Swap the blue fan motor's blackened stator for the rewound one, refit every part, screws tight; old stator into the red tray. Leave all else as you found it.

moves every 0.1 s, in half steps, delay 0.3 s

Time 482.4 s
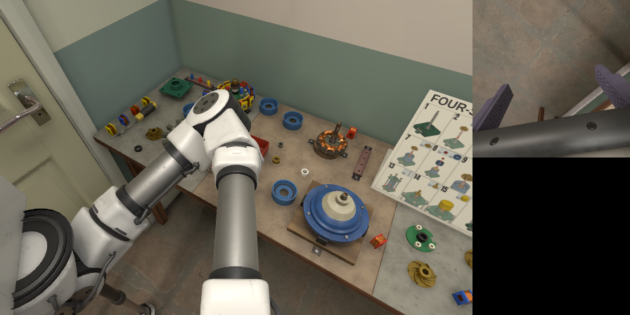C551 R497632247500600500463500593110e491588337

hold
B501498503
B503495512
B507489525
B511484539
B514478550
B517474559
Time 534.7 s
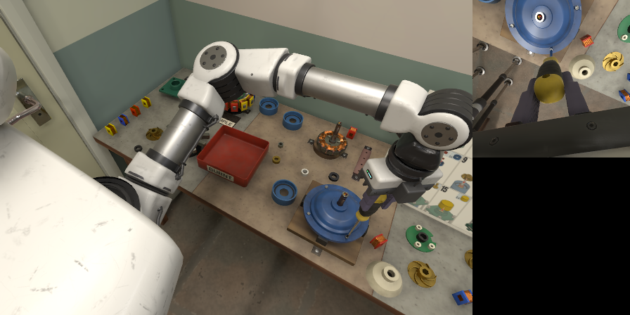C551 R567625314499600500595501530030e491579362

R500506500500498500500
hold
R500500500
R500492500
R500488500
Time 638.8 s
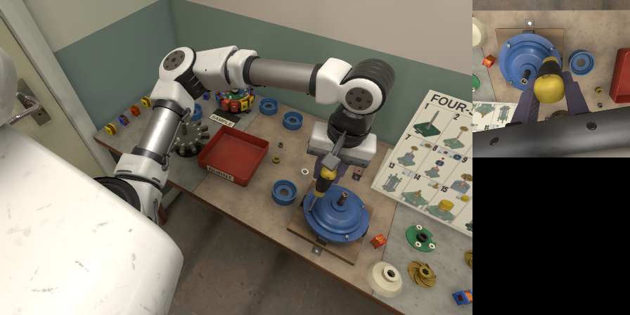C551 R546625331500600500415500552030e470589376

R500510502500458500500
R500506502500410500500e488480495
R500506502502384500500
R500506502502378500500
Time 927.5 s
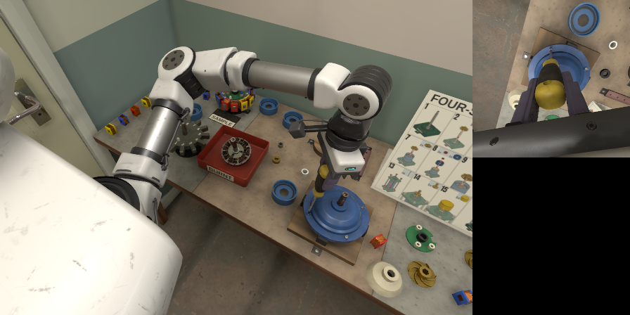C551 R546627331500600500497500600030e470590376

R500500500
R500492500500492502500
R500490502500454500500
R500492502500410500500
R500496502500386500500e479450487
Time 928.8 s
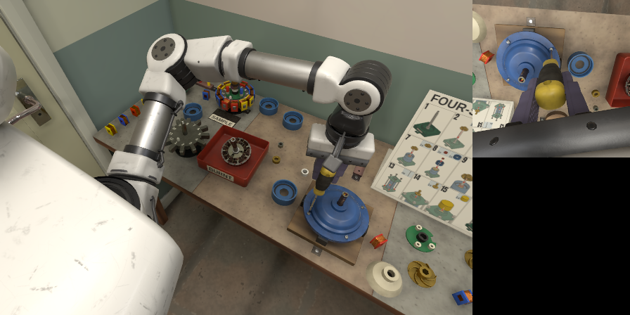C551 R546626332500600500400500506030e466581373

R498500500500380500500e498500500
R498500498500380500500e500502500
R498500498500380500500e498496498
R498500498500382500500e502502500
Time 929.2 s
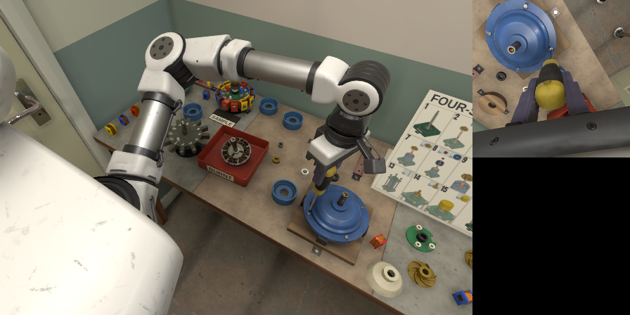C551 R546626332500600500431500428030e466581374

R498500498500382502500e500498500
R500500498500380500500e502500500
R502498498502380500500e504502500
R502500498502380500500e502498498
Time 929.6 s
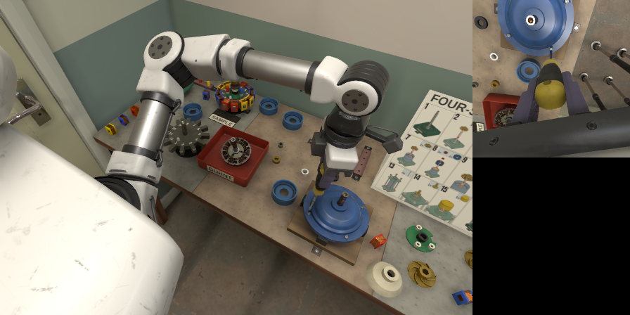C551 R545626331500600500509500400030e466581374

R502500498500380500500e504500498
R502500498500380500500e504504500
R502502498500388502500e506508502
R500510500500428502500
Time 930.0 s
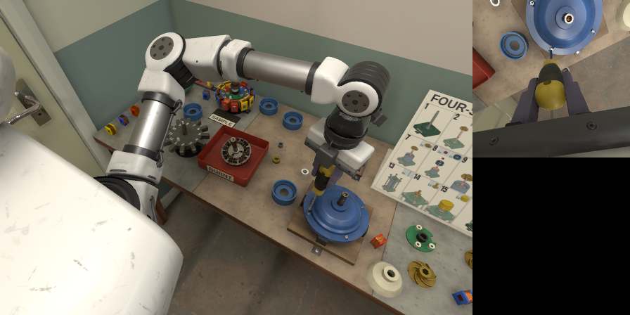C551 R545626331500600500581500441030e466580373

R500516500500478500500
R498512500500538500500
R498508500500584502500
R498508502500606502500
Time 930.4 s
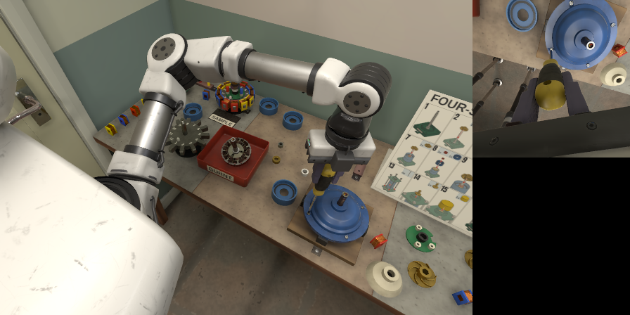C551 R546627331501600500600499500030e466582374

R498508502500612502500
R498508504500612500500e507530509
R498508504500612500500e500508502
R498508504500612502500e500510504
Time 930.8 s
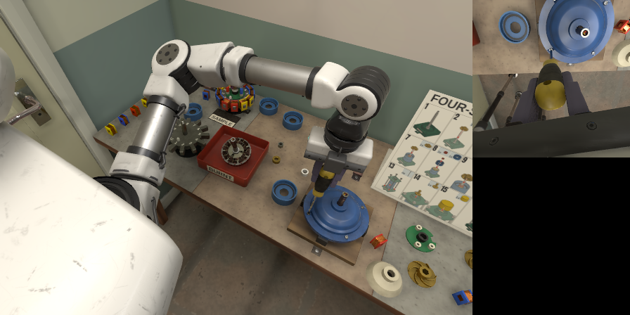C551 R546627331500600500585500447030e469588376

R500508504500604502500e498498500
R500508504500568502500e494490498
hold
hold
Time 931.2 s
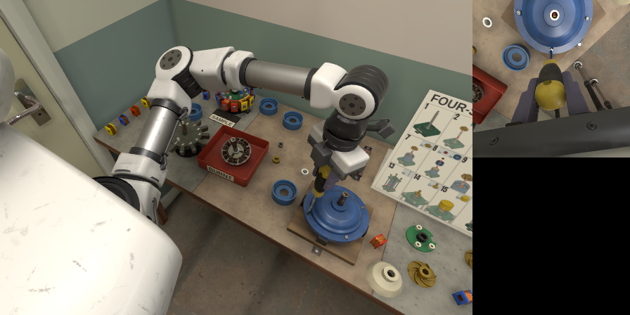C551 R545627331500600500514500401030e469590376

hold
R500500502
R500492502500496502500
R498490500502460500500
R498490498502418500500
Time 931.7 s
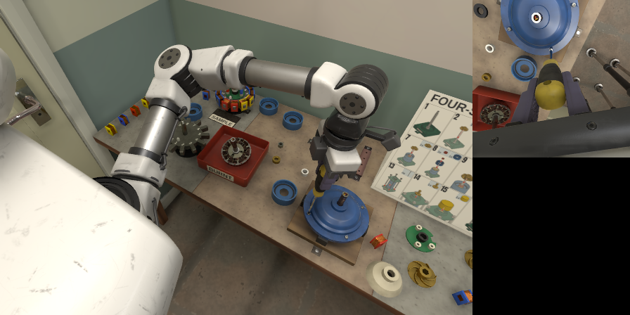C551 R545627331500600500503500400030e468588376

R500496498502394500500
R502500498500390500500e496482494
R500500498500392500500e498492498
R500500498500392500500e502504502
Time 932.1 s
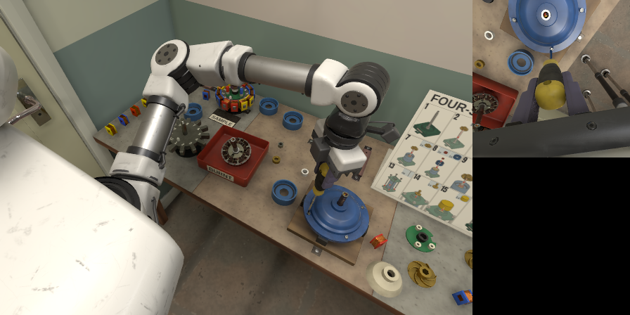C551 R545626331500600500549500413030e466581374

R502500498500390500500e500492496
R502502498500398500500e504504500
R502508500502434500500e506514504
R500516500500474500500
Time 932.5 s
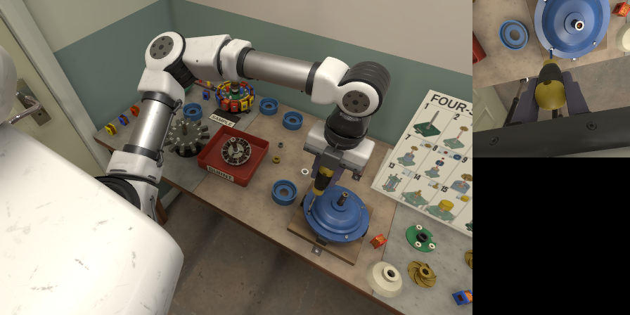C551 R545626331500600500593500463030e466581373

hold
R500506500500500502500
R500506500
hold
